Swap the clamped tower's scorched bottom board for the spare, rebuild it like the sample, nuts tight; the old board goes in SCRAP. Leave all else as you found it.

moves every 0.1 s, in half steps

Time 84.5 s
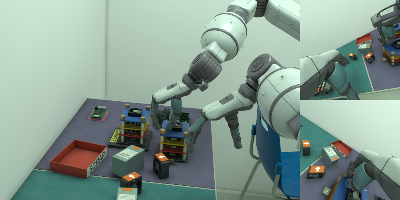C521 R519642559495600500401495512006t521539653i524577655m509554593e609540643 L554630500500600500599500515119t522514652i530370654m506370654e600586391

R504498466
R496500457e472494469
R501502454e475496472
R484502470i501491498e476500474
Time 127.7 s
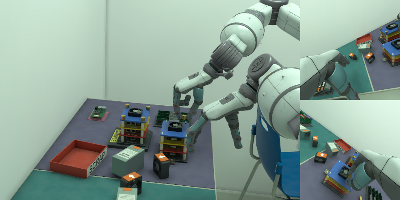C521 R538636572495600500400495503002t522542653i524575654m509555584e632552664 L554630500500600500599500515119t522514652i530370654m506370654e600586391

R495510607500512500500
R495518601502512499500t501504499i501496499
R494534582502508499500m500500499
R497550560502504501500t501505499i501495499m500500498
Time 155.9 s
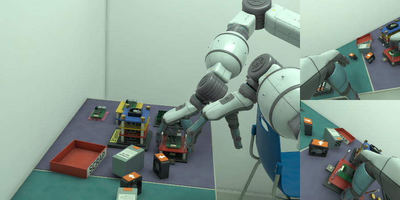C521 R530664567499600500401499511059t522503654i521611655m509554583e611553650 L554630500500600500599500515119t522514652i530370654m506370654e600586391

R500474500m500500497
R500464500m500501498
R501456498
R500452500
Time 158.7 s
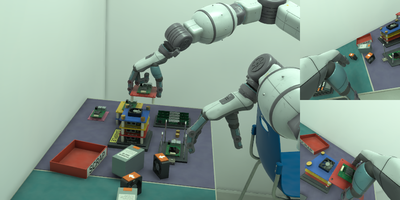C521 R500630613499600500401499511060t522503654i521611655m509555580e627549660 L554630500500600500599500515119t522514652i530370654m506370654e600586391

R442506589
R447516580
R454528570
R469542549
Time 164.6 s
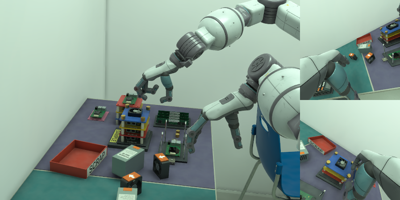C521 R511634594495600501401495512028t524523634i525591635m509554592e628549660 L554630500500600500599500515119t522514652i530370654m506370654e600586391

R545500426499498502500i501496500
R546500424i500497500
R547502426500500500500e482490484
R545506428t500502500e478492483
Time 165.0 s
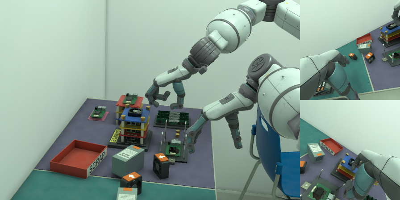C521 R521635578494600501401494512023t524527633i525587635m509554592e625546658 L554630500500600500599500515119t522514652i530370654m506370654e600586391

R542510429499498502500i500497499e477490480
R537520440t500501500i500499500e477488480
R531530453500500500500i500501500e473494479
R520542468e472508483
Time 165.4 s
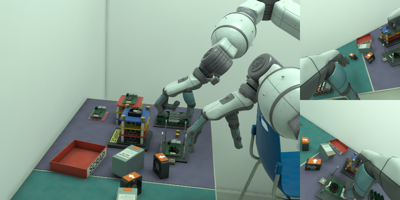C521 R528639566493600501401493511021t524529633i525587635m509554592e620545654 L554630500500600500599500515119t522514652i530370654m506370654e600586391

R510552482i500501500
R504564493
R502572499
R500570500
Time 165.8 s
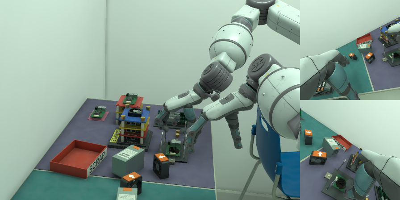C521 R529654564493600501401493511021t524529633i525587635m509554592e614549651 L554630500500600500599500515119t522514652i530370654m506370654e600586391

R499562502
R499552502
R502542501
R500532500
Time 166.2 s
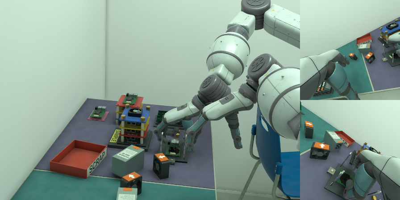C521 R529664565493600501401493511021t524529633i525587635m509554592e610554649 L554630500500600500599500515119t522514652i530370654m506370654e600586391

R500524500
R500514500
hold
hold
R500500500
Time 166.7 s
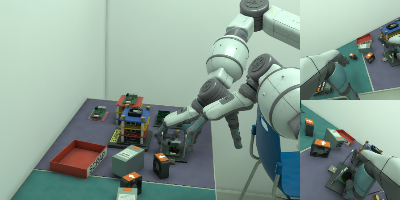C521 R529667565493600501401493511021t524529633i525587635m509554592e609555649 L554630500500600500599500515119t522514652i530370654m506370654e600586391

hold
hold
R500504500
R502506501
R502508501
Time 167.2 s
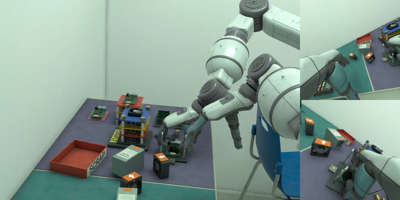C521 R529668565493600501401493511021t524529633i525587635m509554592e608556648 L554630500500600500599500515119t522514652i530370654m506370654e600586391

R500508500
R500510500
R500508500
R500506500
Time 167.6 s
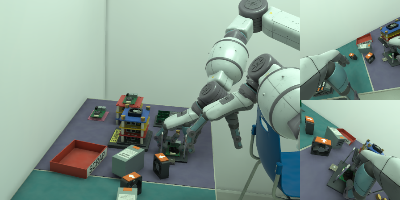C521 R529669565493600501401493511021t524529633i525587635m509554592e608556648 L554630500500600500599500515119t522514652i530370654m506370654e600586391

hold
hold
R500504500
R500506500
Rt500500501
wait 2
Rt500503501i500497500
Rt500504501i500495500
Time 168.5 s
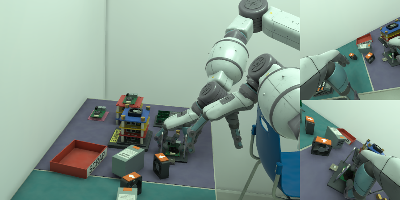C521 R530669564494600500401494511019t524530633i525586635m509554592e608557648 L554630500500600500599500515119t522514652i530370654m506370654e600586391

hold
Ri501495500
Ri501495500
Rt500502500i500501500
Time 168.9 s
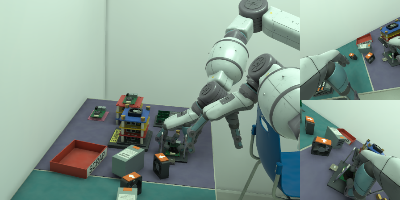C521 R529669564494600500401493511014t524533633i526581636m509554592e608556648 L554630500500600500599500515119t522514652i530370654m506370654e600586391

Rt500503500
Rt500503501i499502500
Rt501503501
R499506502t500503501
hold
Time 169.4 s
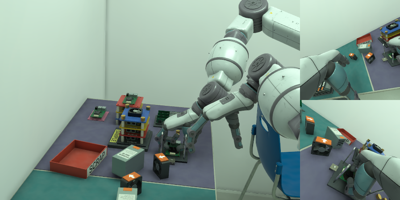C521 R530669564493600500401493511011t524537633i525583636m509554592e608557648 L554630500500600500599500515119t522514652i530370654m506370654e600586391

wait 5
Rt500498500i500498499
Rt501500499i501496498m500500498
Rt501502499i501494498m500499496
hold
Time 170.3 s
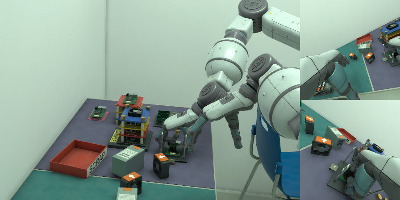C521 R529670565493600500401493511008t524538631i526580634m509553590e608557648 L554630500500600500599500515119t522514652i530370654m506370654e600586391

R500500500t500503500m500500496
R500496500i500496499m500500496
R500490500m500500496
R500486500t500504499m500500496
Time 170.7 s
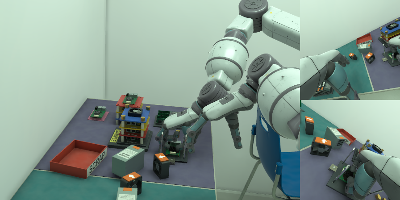C521 R529668565493600501401493511007t524539633i526579634m509553585e608556648 L554630500500600500599500515119t522514652i530370654m506370654e600586391

R500476500i501496499m500500496
R501464498m500500496
R501444498m500501497
R501424498t501505499i501495499
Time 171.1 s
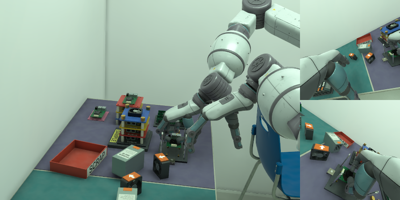C521 R529659564493600501401493511007t524539633i527579635m509554580e611553650 L554630500500600500599500515119t522514652i530370654m506370654e600586391

R500412500t501505498m500502498
R498410499
R489420497
R473434492
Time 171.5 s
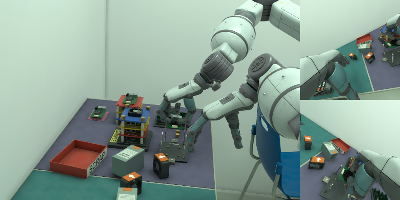C521 R528641564493600501401493511008t524539633i527579635m509556579e617545652 L554630500500600500599500515119t522514652i530370654m506370654e600586391

R448452485
R423470477
R406484474500498500500
R398494472e442492441
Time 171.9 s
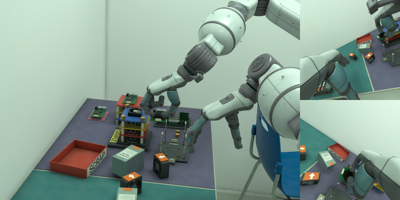C521 R511635559494600501401494511008t524539633i527579635m509556579e610539643 L554630500500600500599500515119t522514652i530370654m506370654e600586391

R396500471500498500500e439500438
R398502472
R396500471501498502500
R396502471
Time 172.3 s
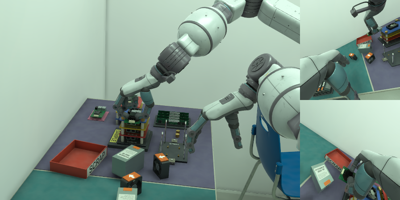C521 R489635553494600501401494509008t524539633i527579635m509556579e596538628 L554630500500600500599500515119t522514652i530370654m506370654e600586391

R396502471499498504500e445544448
R398502472499498502500e447566459
R399506476499498502500e447572455
R397508474e449570447
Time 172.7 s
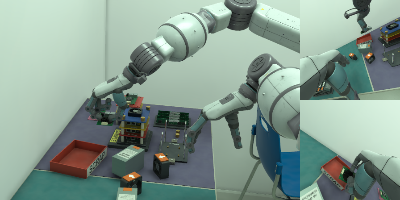C521 R467635546495600500400495508008t524539633i527579635m509556579e585549617 L554630500500600500599500515119t522514652i530370654m506370654e600586391

R407520476501498504500e454566445
R420530480e458560444
R443548487e472562462
R468562495499500502500e482570482
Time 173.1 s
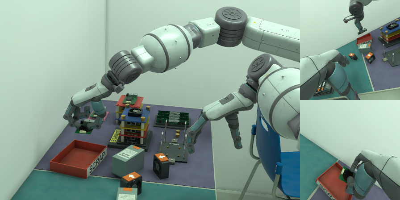C521 R452642541494600501400494507008t524539633i527579635m509556579e576563605 L554629499500600500599500515119t522514652i530370654m506370654e600586391

R489572501e489568497
R497574503e495560503
R498556501e499544504
R502546501e498536501
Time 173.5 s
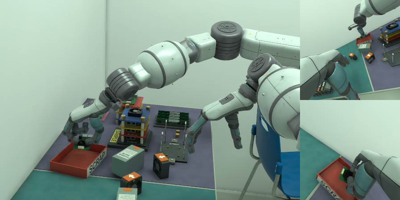C521 R451656542494600500400494507008t524539633i527579635m509556579e574575604 L554630500500600500599500515119t522514652i530370654m506370654e600586391

R502530501
R501516502
R500508500
R500502500
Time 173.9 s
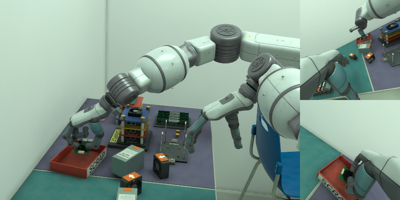C521 R451660542493600500400493507008t524539633i527579635m509556579e574578604 L554630500500600500599500515119t522514652i530370654m506370654e600586391

hold
hold
hold
R500516500e501518502
R500532500e498532499
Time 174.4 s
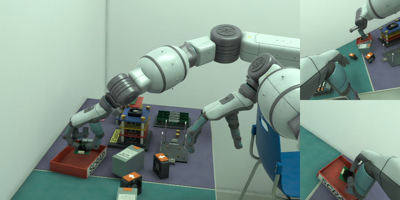C521 R451660542493600500400493507008t524539633i527579635m509556579e574579604 L554630500500600500599500515119t522514652i530370654m506370654e600586391

R500546500e502538501
R500546500e502542501
R500536500e504534501
R499524502e502524501
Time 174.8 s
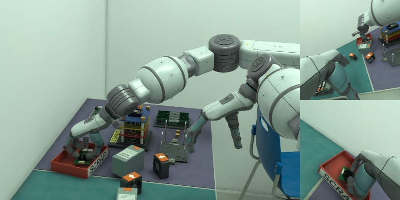C521 R451670542494600500400494507008t524539633i527579635m509556579e574588604 L554630500500600500599500515119t522514652i530370654m506370654e600586391

Re500514500
hold
hold
R502502501
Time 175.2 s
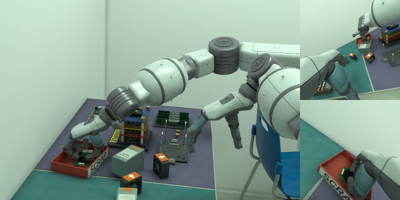C521 R451671542493600500400493507008t524539632i527579635m509556579e574589604 L554630500500600500599500515119t522514652i530370654m506370654e600586391

Rt501504499i500496499
R500500500t500501500i500499500
R500496500t500499500i500501500
hold
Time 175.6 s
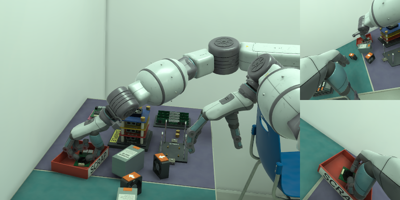C521 R451671542493600500400493507009t524538633i526580636m509556579e574589604 L554630500500600500599500515119t522514652i530370654m506370654e600586391

R500494500t500499499i500501499
R500482500t500499500
R500466500t500497500i500503500
R500446500t500493501i499506500m500499504
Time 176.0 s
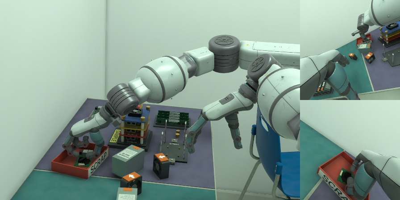C521 R451667542493600500400493507011t524537633i526581635m509556579e574587605 L554630500500600500599500515119t522514652i530370654m506370654e600586391

R499432502t500490501i499509500m500500507
R499430510t500488502i498510501m500500507
R499436523t498489507i497510507m500500508
R500450548t497493507i497508508m500500507
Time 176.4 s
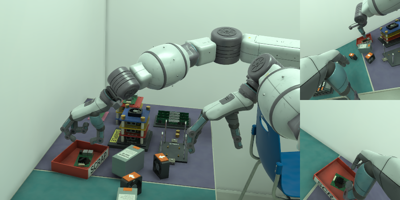C521 R451653544493600501400493507030t524524636i524593638m509555587e575580608 L554630500500600500599500515119t522514652i530370654m506370654e600586391

R499466575m500499505e518490543
R499482596501500498500t500498503m500500503e526498552
R499492602e523504549
R498498604501500498500t501499501
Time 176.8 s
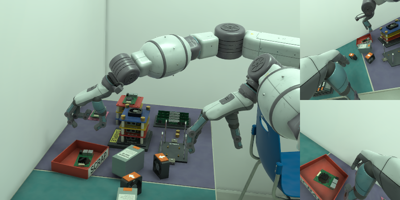C521 R451648563494600501400494507036t522519642i523598643m509555592e580578618 L554630500500600500599500515119t522514652i530370654m506370654e600586391

R498500604
R498500604502500499500
R500500604e519486533
R500500604
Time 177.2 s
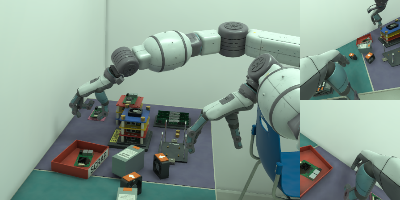C521 R451648585495600502400495506037t523519642i523598643m509555593e585577627 L554630500500600500599500515119t522514652i530370654m506370654e600586390

R500498606501502498500
R500500604
R498500604502500499500
R498502604502500499500
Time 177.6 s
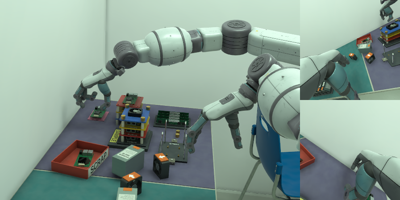C521 R450648608496600503400496507037t523519642i523598643m509555593e590578632 L554630500500600500599500515119t522514652i530370654m506370654e600586391

R498500604
R498502604501500498500
R500506604
R499516594502502499500
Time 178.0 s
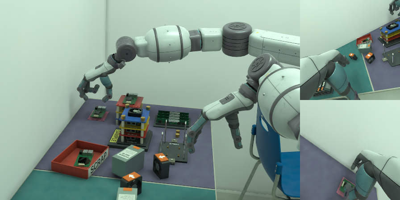C521 R450648630497600503400497507037t523519642i523598643m509555593e591580635 L554630500500600500599500515119t522514652i530370654m506370654e600586390

R499526581
R498540556
R498546535
R500544515
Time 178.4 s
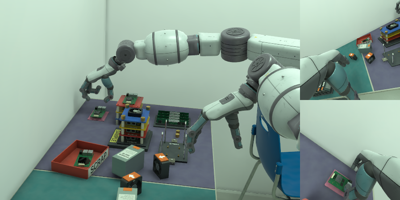C521 R450656643498600504400498507037t522519642i523598643m509555593e590586633 L554630500500600500599500515119t522514652i530370654m506370654e600586391

R501534502
R500522500
R500510500e497498497
R500504500e499492498
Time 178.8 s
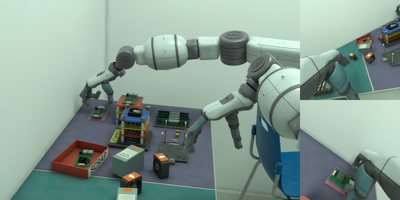C521 R450661644498600504400497508037t522519642i523598643m509555593e589588632 L554630500500600500599500515119t522514652i530370654m506370654e600586391

hold
hold
hold
R507512496500502500500
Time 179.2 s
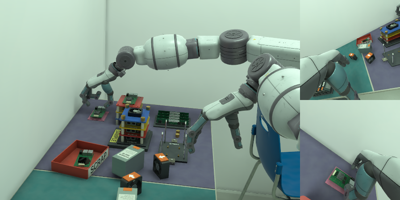C521 R450661644498600504400497508037t522519642i523598643m509555593e589587632 L554630500500600500599500515119t522514652i530370654m506370654e600586391

R517524493500504500500e511488518
R514530496500504500500e507492511
R507528498e500502500
R501520498
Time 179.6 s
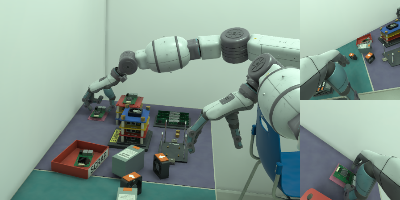C521 R452667643498600504401497510037t522519642i523598643m509555593e590586634 L554630500500600500599500515119t522514652i530370654m506370654e600586391

R500512500
hold
hold
hold
